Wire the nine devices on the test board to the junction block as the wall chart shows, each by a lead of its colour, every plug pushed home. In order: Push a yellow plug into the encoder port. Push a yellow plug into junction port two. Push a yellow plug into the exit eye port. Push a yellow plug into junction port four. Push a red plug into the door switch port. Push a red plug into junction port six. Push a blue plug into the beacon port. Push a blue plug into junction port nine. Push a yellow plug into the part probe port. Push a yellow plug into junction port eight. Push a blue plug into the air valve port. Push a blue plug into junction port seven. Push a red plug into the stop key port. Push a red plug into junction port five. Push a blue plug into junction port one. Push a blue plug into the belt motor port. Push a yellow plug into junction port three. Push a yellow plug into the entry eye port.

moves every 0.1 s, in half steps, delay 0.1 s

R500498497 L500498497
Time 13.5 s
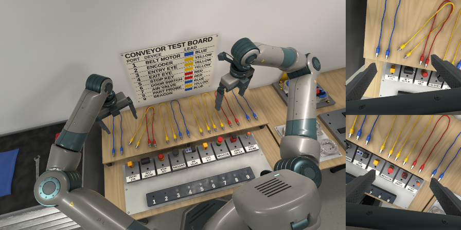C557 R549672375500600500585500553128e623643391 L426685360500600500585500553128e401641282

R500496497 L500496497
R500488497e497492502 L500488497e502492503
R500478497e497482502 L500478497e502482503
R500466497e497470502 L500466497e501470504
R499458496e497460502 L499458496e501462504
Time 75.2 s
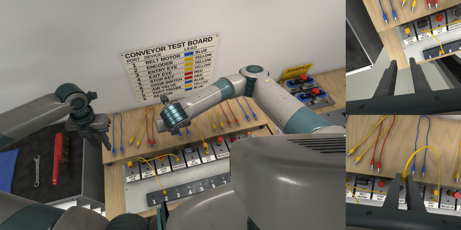C557 R484690352490592537597500525013e563633369 L418668323501599484600500504030e364585269

R523582435543462516500
R522582431543466519500
R523580421542472522500e481584459
R522570419540480523500e470588453
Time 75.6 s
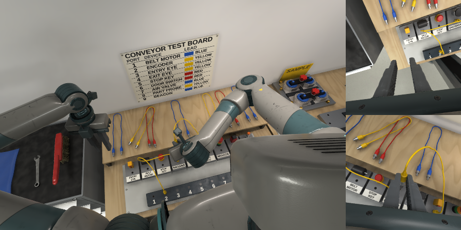C557 R488706339469576557588500548013e564647364 L418668323501599484600500504030e364585269

R517548434530488518500e470570457
R512526455518496512500e478546469
R509510471509500506500
R508506480508500504500
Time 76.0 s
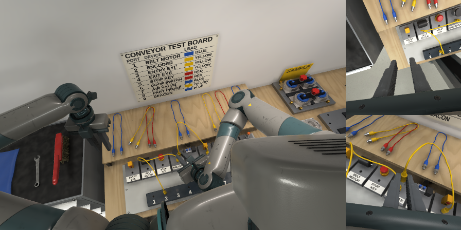C557 R490713330460564565585500553013e560656358 L418668323501599484600500504030e364585269

R508506480507500503500
R501506473505498507500e515550472
R494506467503498508500e571608441
R504506475506500505500e623654404
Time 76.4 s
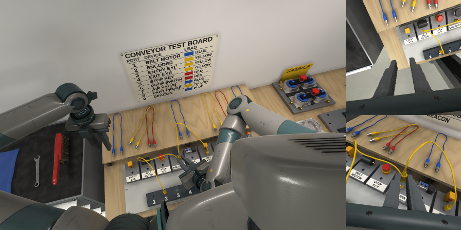C557 R490714325457561567585501553013e562666352 L418668323501599484600500504030e364585270

R518506487510502503500e621636401
R523506491512502504500e581588424
R517506483512502506500e539550448
R518516453513506508500e527564423
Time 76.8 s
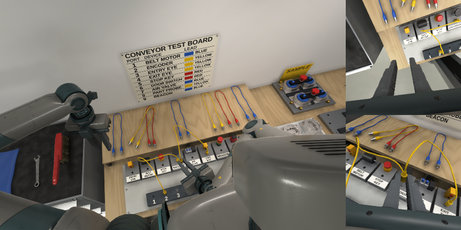C557 R492715323457557570585500552013e576683340 L418667323501599484600500504030e364585269

R525530421514512510500e532590378
R532546407515518507500e539600346
R533554411511520505500e541588339
R528560429507522503500e543570348
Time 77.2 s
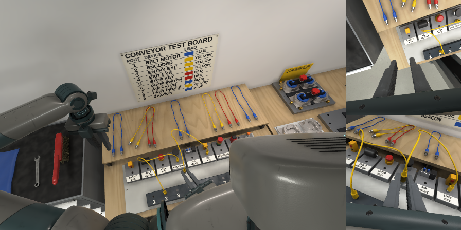C557 R496721311460550577589500546013e581697321 L418668323501599484600500504030e364585269

R523564445501522502500e541554359
R517560461498520501500e532538378
R514550471497518500500e525524400
R509532481e514514436
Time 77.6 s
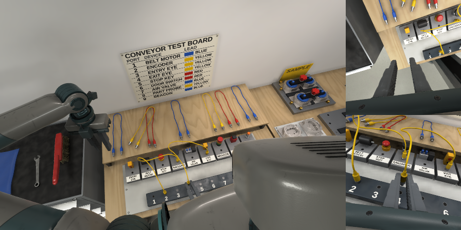C557 R500733301472549582595500532013e589709292 L418668323501599484600500504030e364585270

hold
hold
hold
hold
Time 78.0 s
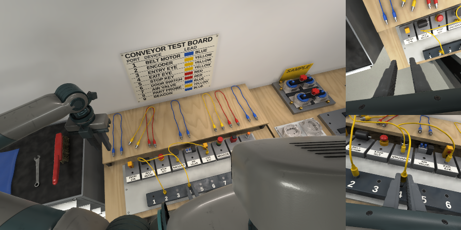C557 R500735300474550583595500530013e590710288 L418668323501599484600500504030e365585270

R502504499e503500490
R500508497e507502483
R502512496e511502480
R503512498e509502484
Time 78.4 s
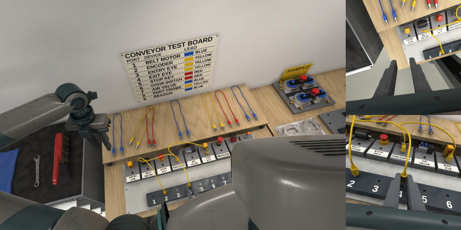C557 R500736300474550583595500530013e591710285 L418668323501599484600500504030e364585270

R503512500e508502490
R503514500e505502489
R503516498e505500489
R502516499e505500489
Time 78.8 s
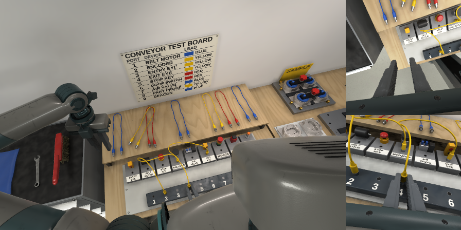C557 R500738300474549583595500530013e592710284 L418668323501599484600500504030e365585270

R503518500497500500500e505500489
R503520500e506502488
R503518500e505502489
R504518499
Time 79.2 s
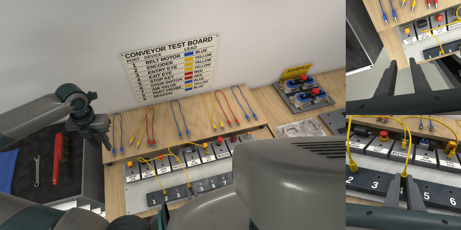C557 R500740300474548583595501530013e594710281 L418668322501599484600500504030e365585270

R504516499
R504512499
R504508499e503500493
R504502499e505500489
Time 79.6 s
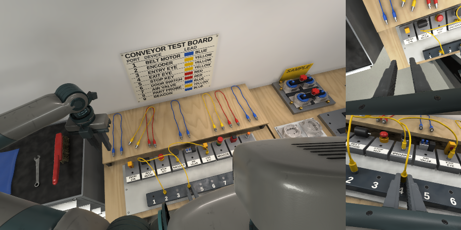C557 R500740300473548584595501530013e594710281 L418668323501599484600500504030e365585270

R504498499e504500488
hold
hold
hold
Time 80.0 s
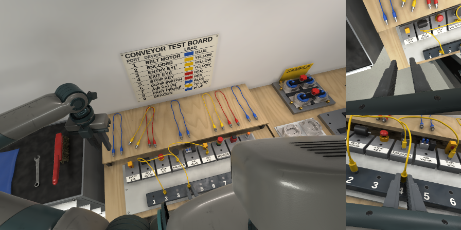C557 R500740300474550582595501530013e595710279 L418668323501599484600500504030e365585270

hold
R503498498500500500515
R503498498500500500510
hold
hold
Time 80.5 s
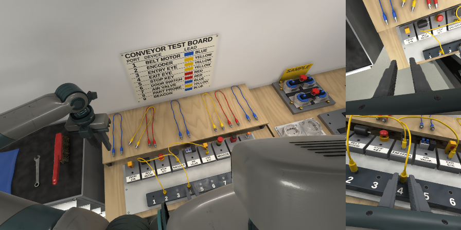C557 R500739300474550582595501530023e595710279 L418668323501599484600500504030e365585270

R502490496502500499500e500502490
R504466488506498501500e512502465
R506440481508496501500e524502444
R510430486510492503500e531498449
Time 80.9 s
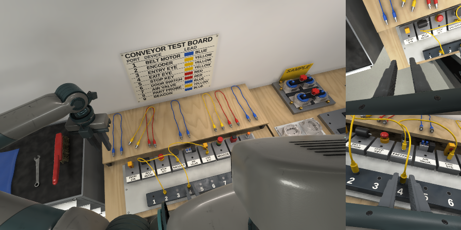C557 R500735298473548583595500531023e597711274 L418668323501599484600500504030e365585270

R509432499510490503506
R509434520510490503500
R511436541510492503500
R517440559507492503500
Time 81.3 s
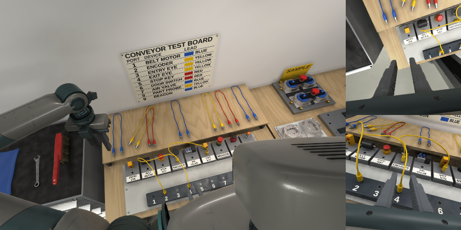C557 R502723301467544584593500537029e602710273 L418668323501599484600500504030e365585270

R523446574501494502500e529488565
R528458585496494498500e532484578
R532468595490496497500e532480585
R538480603485498493500e536474587
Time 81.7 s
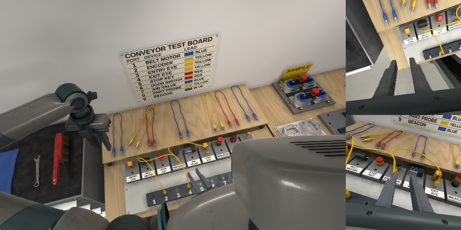C557 R505716313464545582592500540029e606708282 L418668323501599484600500504030e364585270

R544488608479500490500e535468592
R548494610472500488500e532464595
R552498610465502485500e528460600
R557500609460504481500e522454602
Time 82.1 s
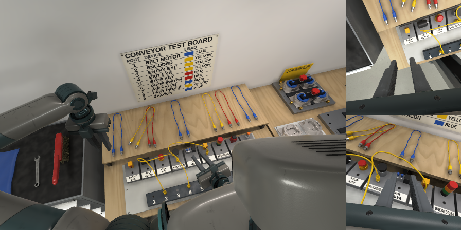C557 R514715335468560573591500540029e614701302 L418668323501599484600500504030e364585270

R562500606455504480500e516446603
R565500601451506478500e515444602
R569500596448506478500
R570500590443508478500
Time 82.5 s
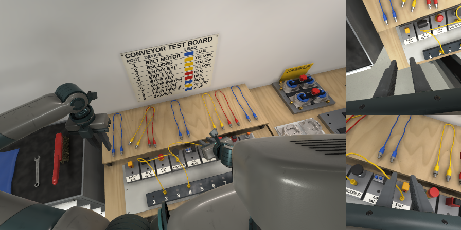C557 R523715351477579557592499538029e617694315 L418668323501599484600500504030e364585270

R572500586441508478500e510434591
R572502579441508478500e518412602
R573504573441508478500e525392609
R573506569442510480500e525386602
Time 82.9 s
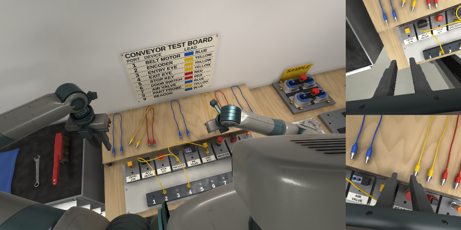C557 R535716367491596527594499534029e619683332 L418668323501599484600500504030e364585269

R572508564441510482500e516392589
R567508558443510484500e502402577
R565508552444510486500e494410568
R560508548446508486500e477420562
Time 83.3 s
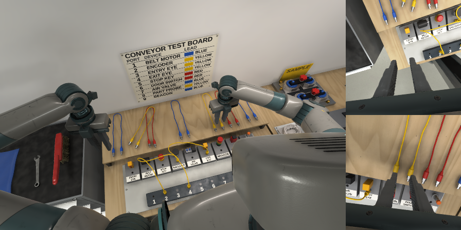C557 R547718378503600492596499529029e623664348 L418668323501599484600500504030e364585269

R557508543452508487500e468428556
R549506539458506488500e458442549
R543506533464506491500e454452542
R536504526471504493500e454468532
